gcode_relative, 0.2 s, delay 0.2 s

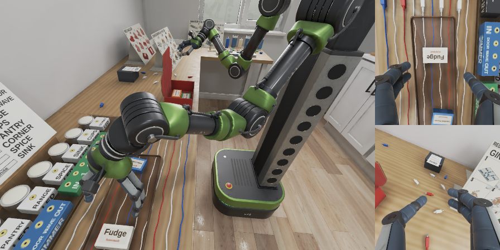R 554 -383 195, 85 3 -53, 26 -90 36, 40, tips 0 -29 146, 12 28 147, -12 28 146. L 611 630 113, 7 27 -96, 99 -9 5, 104, tips 0 61 145, 12 -60 147, -12 -60 147. Base. Camera 436 817 506, 3 -79 -62, -100 -7 4

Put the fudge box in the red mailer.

T1 G91 G1 X0.0 Y0.0 Z0.0 A0.0 B0.0 C0.0 S40.4
T2 G91 G1 X0.0 Y0.0 Z0.0 A0.0 B0.0 C0.0 S104.1
